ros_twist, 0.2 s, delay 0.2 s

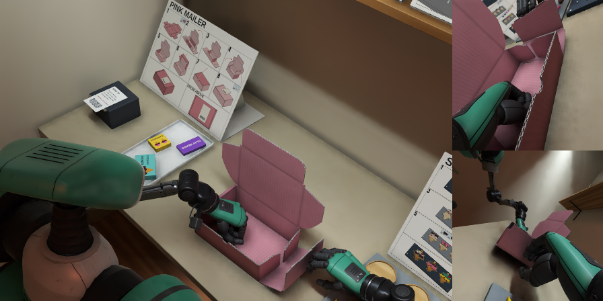R 528 -228 56, 2 64 -77, 2 77 64, 20, tips 15 29 124, 21 64 125, 4 63 125, -13 63 122, -28 65 109. L 513 22 -10, 0 -2 -100, -68 73 -2, 0, tips 35 -69 98, 19 -44 63, 5 -40 64, -10 -37 58, -22 -38 54. Base. Camera -252 -645 1250, 55 49 -68, 67 -74 0

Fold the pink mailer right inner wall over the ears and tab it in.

right_twist: {linear: {x: 0.000, y: 0.000, z: 0.000}, angular: {x: 0.00, y: 0.00, z: 0.00}}
right_gripper: {position: 0.012}
right_thumb: {thumb_x: 0.000, thumb_y: -0.001, thumb_z: 0.003}
right_index: {index_x: 0.000, index_y: 0.006, index_z: 0.005}
right_middle: {middle_x: 0.000, middle_y: 0.002, middle_z: 0.005}
right_ring: {ring_x: 0.000, ring_y: 0.000, ring_z: 0.000}
right_little: {little_x: 0.000, little_y: 0.000, little_z: 0.000}
left_twist: {linear: {x: 0.000, y: 0.000, z: 0.000}, angular: {x: 0.00, y: 0.00, z: 0.00}}
left_gripper: {position: 0.000}
left_thumb: {thumb_x: -0.001, thumb_y: 0.006, thumb_z: 0.006}
left_index: {index_x: 0.000, index_y: 0.000, index_z: 0.000}
left_middle: {middle_x: 0.000, middle_y: 0.000, middle_z: 0.000}
left_ring: {ring_x: 0.000, ring_y: 0.000, ring_z: 0.000}
left_little: {little_x: 0.000, little_y: 0.000, little_z: 0.000}
cmd_vel: {linear: {x: 0.000, y: 0.000}, angular: {z: 0.00}}
